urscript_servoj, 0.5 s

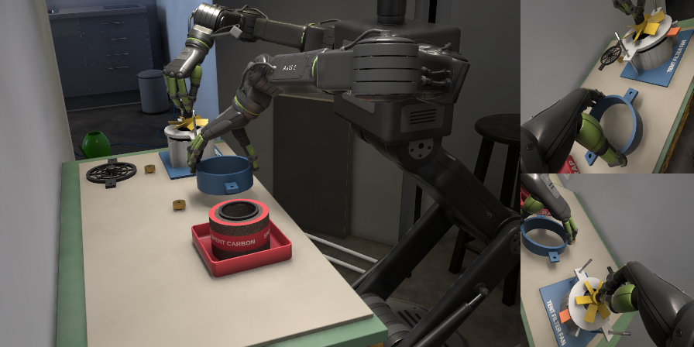R joints 102 56 -86 116 83 -64 28, 476 -152 155, 5 2 -100, 82 57 6, 0, tips 15 41 124, 24 51 125, 6 50 125, -10 41 60, -21 40 54. L joints 109 43 -107 122 68 -56 59, 446 79 79, 0 0 -100, -87 50 0, 96, tips 15 17 120, 21 -111 121, 4 -111 124, -12 -106 122, -28 -103 103. Torso joints 333. Base. Camera 672 1103 486, -26 -89 -38, -95 30 -4
servoj([1.7746, 0.9754, -1.4966, 2.0162, 1.4495, -1.1141, 0.4953]) # right
rq_move(255) # right
set_thumb([0.015, 0.041, 0.124]) # right
set_index([0.024, 0.051, 0.125]) # right
set_middle([0.006, 0.050, 0.125]) # right
set_ring([-0.010, 0.041, 0.060]) # right
set_little([-0.021, 0.040, 0.054]) # right
servoj([1.8971, 0.7471, -1.8670, 2.1323, 1.1801, -0.9816, 1.0304]) # left
rq_move(0) # left
set_thumb([0.015, 0.017, 0.120]) # left
set_index([0.021, -0.111, 0.121]) # left
set_middle([0.004, -0.111, 0.124]) # left
set_ring([-0.012, -0.106, 0.122]) # left
set_little([-0.028, -0.103, 0.103]) # left
set_torso([0.333])
set_base([0.000, 0.000, 0.0000])

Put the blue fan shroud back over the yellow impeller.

servoj([1.7426, 0.9790, -1.5110, 2.0213, 1.4191, -1.0924, 0.4986]) # right
set_thumb([0.015, 0.048, 0.122]) # right
set_index([0.023, 0.048, 0.124]) # right
set_middle([0.006, 0.046, 0.124]) # right
set_ring([-0.010, 0.042, 0.060]) # right
set_little([-0.021, 0.040, 0.055]) # right
servoj([1.8962, 0.7444, -1.8670, 2.1252, 1.1843, -0.9798, 1.0252]) # left
set_thumb([0.012, 0.006, 0.122]) # left
set_index([0.020, -0.098, 0.125]) # left
set_middle([0.006, -0.101, 0.124]) # left
set_ring([-0.012, -0.101, 0.123]) # left
set_base([0.000, 0.000, -0.0001])
